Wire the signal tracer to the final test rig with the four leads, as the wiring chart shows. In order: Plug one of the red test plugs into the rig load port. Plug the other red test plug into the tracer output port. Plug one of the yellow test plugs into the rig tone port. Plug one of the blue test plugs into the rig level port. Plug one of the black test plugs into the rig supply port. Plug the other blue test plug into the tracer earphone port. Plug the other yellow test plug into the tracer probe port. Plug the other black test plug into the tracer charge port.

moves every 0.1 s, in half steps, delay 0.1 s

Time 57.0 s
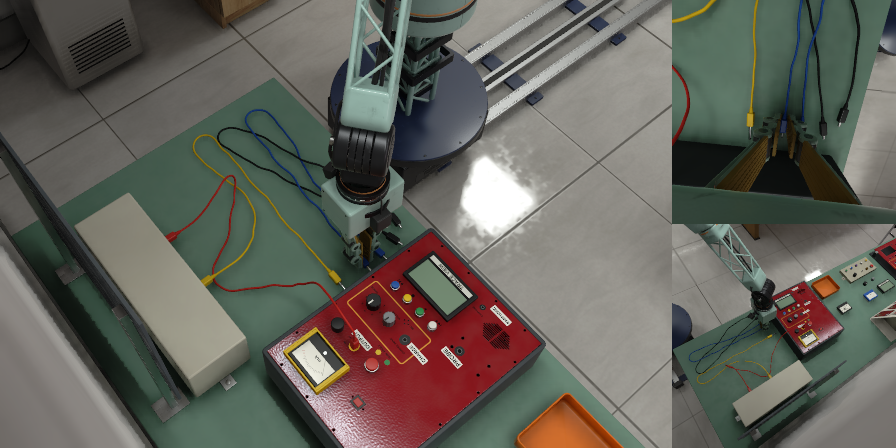C560 R512832425502600497580500560012e526659504

hold
hold
R500496500
R498490501
R493472504500502500500
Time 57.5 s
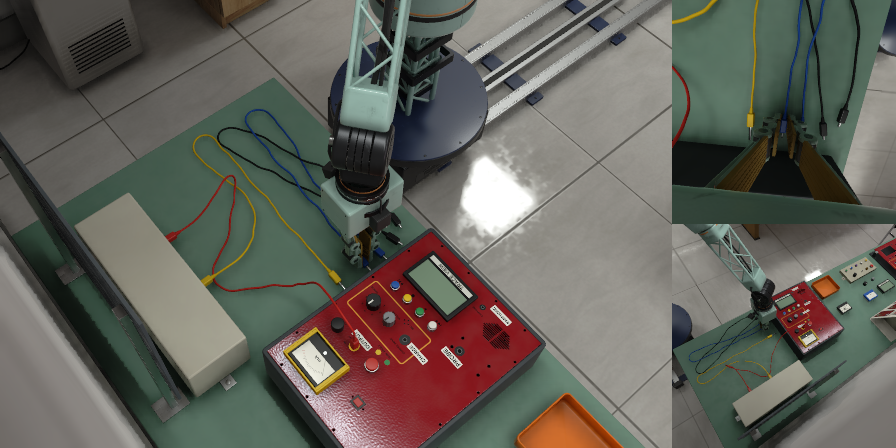C560 R512832425502600497580500560012e525659504

R484452506500506500500
R474434505500516500500
R465432502502526499500
R460444498502532499500
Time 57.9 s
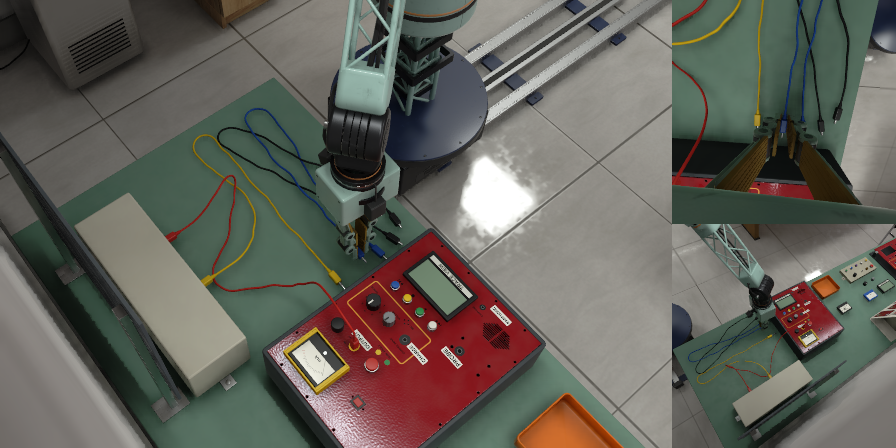C560 R509823426502600496583501555012e524653509

R458456492502534499500
R459468486503534501500
R459472486503536501500
R459480486501536502500
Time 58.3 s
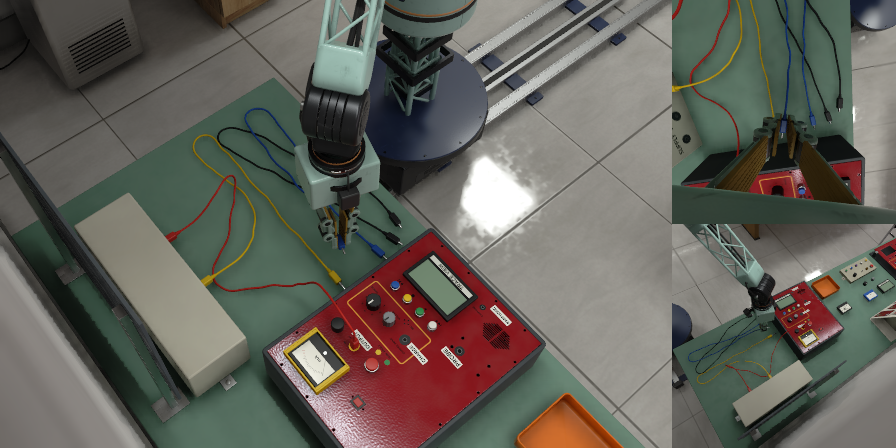C560 R500812425502600497595500533012e520649513

R459482486498536501500
R463486484498536501500
R463490484498536501500
R462492482498536501500
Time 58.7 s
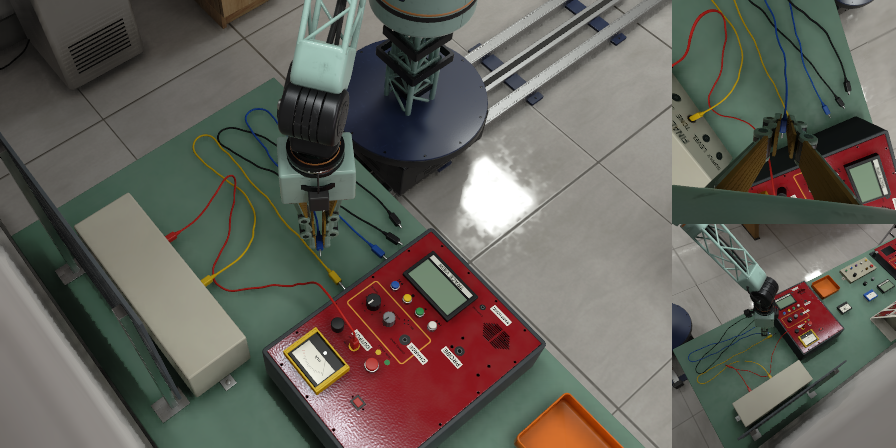C560 R491808422501600497600499505012e516650513

R462494482501534502500
R462496480501534502500
R462500480498536501500
R461502481498536501500
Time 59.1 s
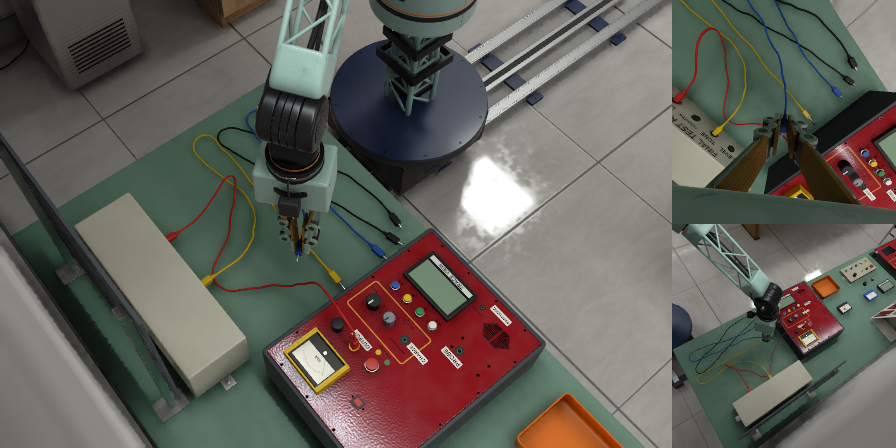C560 R484806418500600497598499482012e512653512

R459504479498536501500
R459510475498536501500
R459510475498536501500
R456514474498534501500
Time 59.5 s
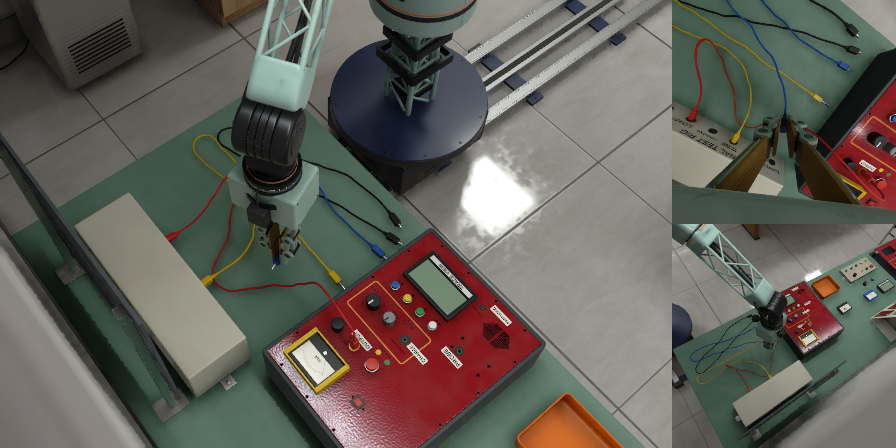C560 R474807413499600497588500452012e507659509

R452522472499534503500
R448534470499534503500
R447546468497532502500
R452558472497522502500
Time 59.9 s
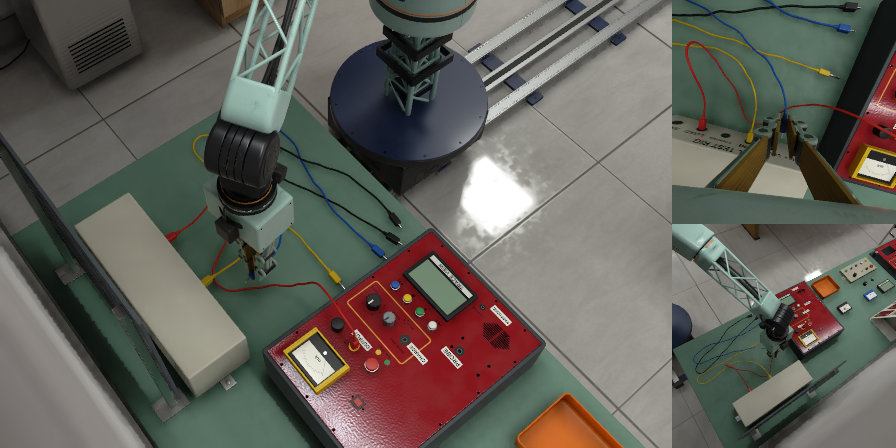C560 R464812407498600499572500431012e502670504

R463558477497512502500
R477544484
R490522492
R497506499497500502500
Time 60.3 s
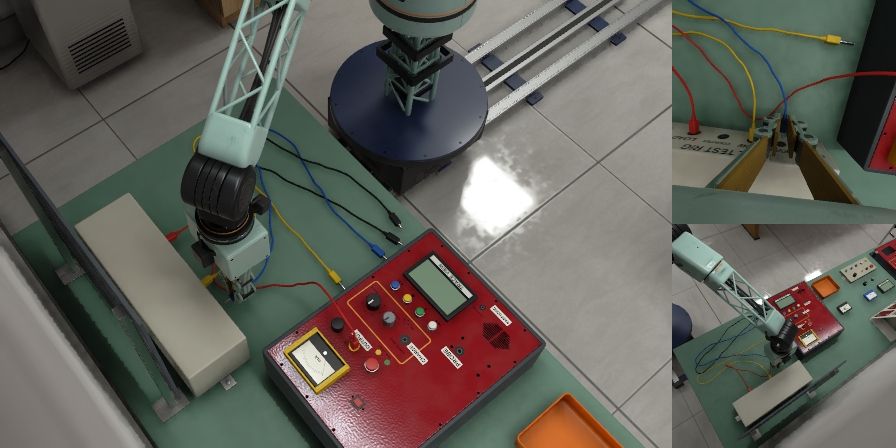C560 R455823402498600499563500423012e496683499

hold
hold
hold
R499500498
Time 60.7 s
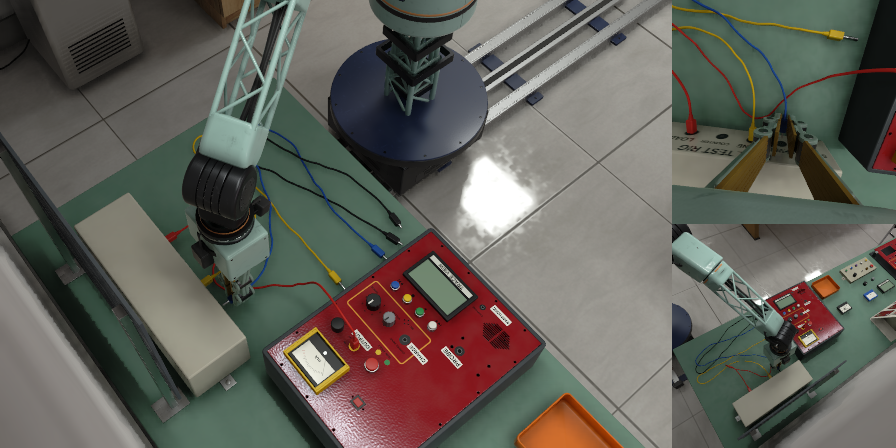C560 R455824402497600497563500422012e496682500

R497500495
R493500493
R493500493
R493500493
